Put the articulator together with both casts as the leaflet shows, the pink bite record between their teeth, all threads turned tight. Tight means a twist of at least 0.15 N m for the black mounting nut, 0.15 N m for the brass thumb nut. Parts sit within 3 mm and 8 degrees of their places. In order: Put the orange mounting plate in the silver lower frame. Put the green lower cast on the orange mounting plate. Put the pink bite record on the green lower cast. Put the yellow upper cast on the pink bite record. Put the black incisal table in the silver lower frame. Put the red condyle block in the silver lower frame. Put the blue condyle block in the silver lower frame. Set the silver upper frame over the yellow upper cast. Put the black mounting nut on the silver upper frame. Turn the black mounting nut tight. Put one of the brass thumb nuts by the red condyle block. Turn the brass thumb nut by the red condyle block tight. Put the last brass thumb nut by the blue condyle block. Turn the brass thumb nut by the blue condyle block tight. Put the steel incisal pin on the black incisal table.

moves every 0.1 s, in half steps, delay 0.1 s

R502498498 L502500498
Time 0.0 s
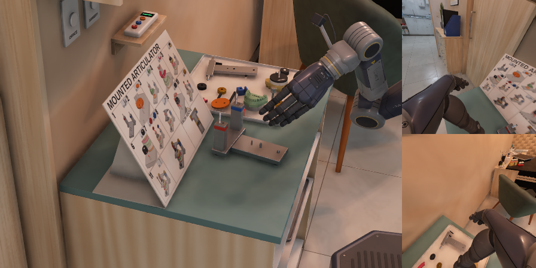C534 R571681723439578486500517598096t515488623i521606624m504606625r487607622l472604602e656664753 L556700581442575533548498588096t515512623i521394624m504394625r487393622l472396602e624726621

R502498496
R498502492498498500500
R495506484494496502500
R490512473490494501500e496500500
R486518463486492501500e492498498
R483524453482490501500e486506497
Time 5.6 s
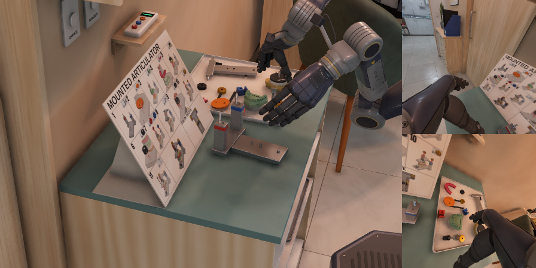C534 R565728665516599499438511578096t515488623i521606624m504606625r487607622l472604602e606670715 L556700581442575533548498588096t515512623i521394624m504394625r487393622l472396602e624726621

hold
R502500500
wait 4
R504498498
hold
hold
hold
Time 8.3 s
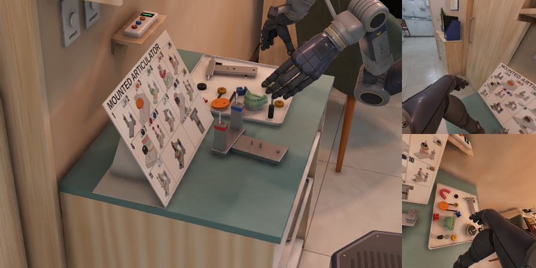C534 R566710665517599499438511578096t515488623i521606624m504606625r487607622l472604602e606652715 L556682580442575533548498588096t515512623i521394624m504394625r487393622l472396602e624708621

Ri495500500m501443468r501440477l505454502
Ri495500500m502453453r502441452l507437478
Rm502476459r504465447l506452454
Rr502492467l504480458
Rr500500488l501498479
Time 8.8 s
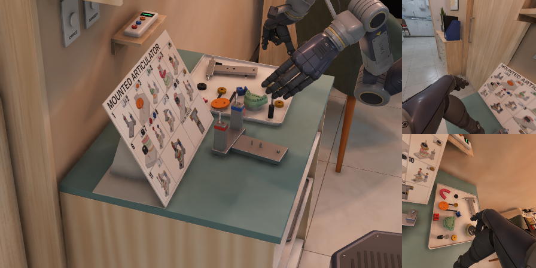C534 R566710665517599499438511578072t515488623i515605624m506544578r490540573l478538574e606652715 L556682580442575533548498588096t515512623i521394624m504394625r487393622l472396602e624708621

Rl500502494
Rr500500499l500501497
Rr500500499
hold
R492502504500496500500t500507502i500487502l501500499e502492502 L502500496498502502500
R471506510498486500500t500512501i500483498e506490508 L498502492494508504500
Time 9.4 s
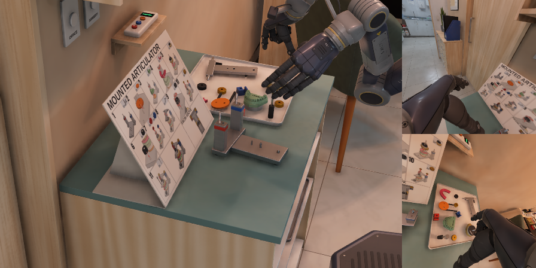C534 R565710665517599499437511577069t515489623i515603624m506543574r490540566l478539560e606651715 L556682580442575533548498588096t515512623i521394624m504394625r487393622l472396602e624709620

R449514517494474500500t500511501i500485496e507498512 L495504486488514505500
R429524522494464500500t500510499i500492494e511510521 L493506480483518509500
R420534525492458502500t500509495i500496494e511524523 L491508475481522511500
R420544525492456502500t500510494i500497499e507532516 L490508473479522511500
R426552524492454502500t500516500i501486496m500500498r500500498l500500498e507540516 L492508473479522511500
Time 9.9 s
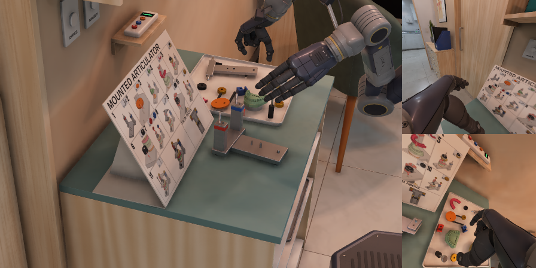C534 R546718671518598499416516551041t516507621i515584618m506543574r490540566l479539560e608654720 L553684575442575532562515577096t515512623i521394624m504394625r487393622l472396602e624714613

R433562522492454504500t500498501i500500499m500501500r500501500l500499500e505546510 L492508473479524511500
R439568520492456504500t500498496r500500501l500499500e507550508 L490508473479524511500
R449578517492456504500t501508495i501496500m500500499r500500499l500500499e506558502 L490510473479524511500
R461584512492456504500t499499496i500503500m500499500r500500501l500501500e506560498 L492508473479524511500
R473590508492456502500t500497498e504562492 L492508473479522511500
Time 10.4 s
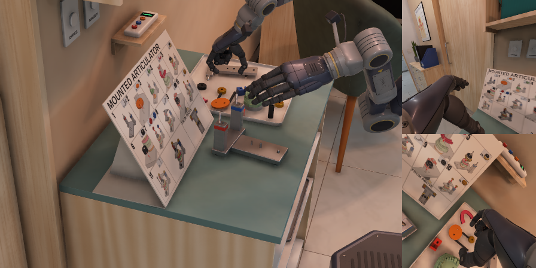C534 R530738676517598499402517511030t516516618i516578617m506544573r490540565l479539559e610668721 L550686568442576530575535556096t515512623i521394624m504394625r487393622l472396602e625720604

R482586505492460502500t498493498m500500501r500500501e509562491 L492508473479522511500
R490570501494468504500t500497498e507552488 L492508473481524511500
R498546500496478502500e505536490 L492508473481524511500
R502520498498490502500e504516496 L492508473479524511500
L491510475479524511500
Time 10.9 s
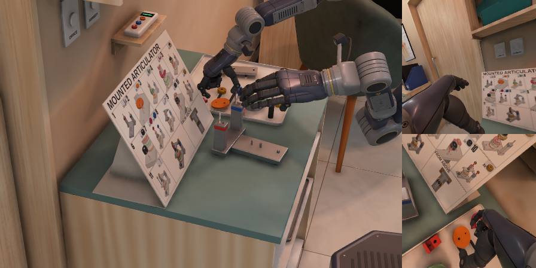C534 R527753677517599499403517485040t515509616i515584617m506543574r490540566l478539559e611679719 L547689561441576528581551529096t515512623i521394624m504394625r487393622l472396602e623722595

L491508475479522511500
L490508473479522511500
L489508475479524511500
L491508475479524511500
L492508473479524511500
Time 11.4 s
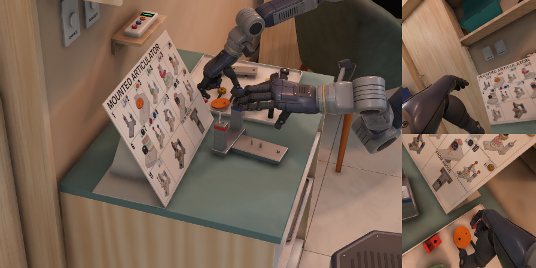C534 R527754677517599499402516486040t515509616i515584617m506543574r490540566l478539559e611679719 L543692554440575526578562500096t515512623i521394624m504394625r487393622l472396602e619722587

L492508473481524511500
L491508475481522511500
L493508480481520511500
L495504484486516507500
L497502488492510506500
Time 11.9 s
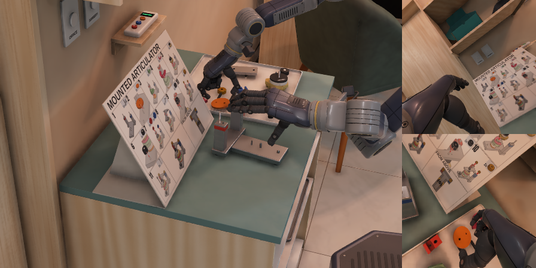C534 R527754677517599499402516486040t515509616i515584617m506543574r490540566l478539559e611679719 L541694548438574526570567474096t515512623i521394624m504394625r487393622l472396602e614719579

hold
hold
hold
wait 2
L504498502
hold
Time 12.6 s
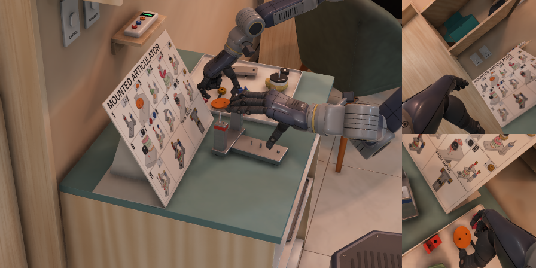C534 R527754677517599499402516486040t515509616i515584617m506543574r490540566l478539559e611679719 L541694547438574526568568472096t515512623i521394624m504394625r487393622l472396602e614719579

hold
hold
R502512498500498500500
R504524498
R504528498498498500500
R502522498
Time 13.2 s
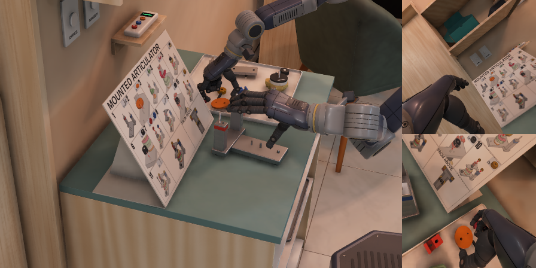C534 R527757677517599499403517485040t515509616i515584617m506543574r490540566l478539559e611682718 L541694547438574526568568472096t515512623i521394624m504394625r487393622l472396602e614719579

R502514498500500500500
hold
hold
hold
R504504500t500505493i500496493
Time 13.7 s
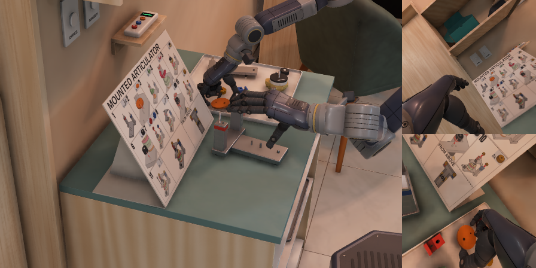C534 R527759676517599499403516484040t515509616i515584617m506543574r490540566l478539559e611683717 L541694547438574526568568472096t515512623i521394624m504394625r487393622l472396602e614719579

R504506500
R504508500t500505493i500496493
R504506500t501504496i501496496
R504504500t501503498i500500499
Rt500502500i500498501m500500499r500500499
